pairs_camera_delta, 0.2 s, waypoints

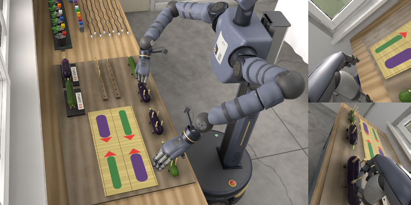R -50 -100 1858, -8 79 61, -10 60 -79, 0, tips 18 37 106, 19 54 108, 6 44 65, -10 42 58, -22 41 53. L 59 222 1325, -6 72 69, 94 -19 29, 96, tips 15 12 123, 21 -106 124, 4 -106 125, -13 -107 122, -28 -104 102. Base. Camera 2042, 6 -72 -69

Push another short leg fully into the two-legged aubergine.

R: position x=-1 y=+6 z=+6 rotation rx=+0.0 ry=+0.0 rz=+0.0 grip=+1 thumb thumb_x=+4 thumb_y=+23 thumb_z=-15 index index_x=+5 index_y=-20 index_z=-16 middle middle_x=+0 middle_y=+1 middle_z=-2 ring ring_x=+0 ring_y=+1 ring_z=-1 little little_x=+0 little_y=+0 little_z=-1 | L: position x=-1 y=+0 z=+0 | base forward=+0 left=+0 turn_left=+0.0
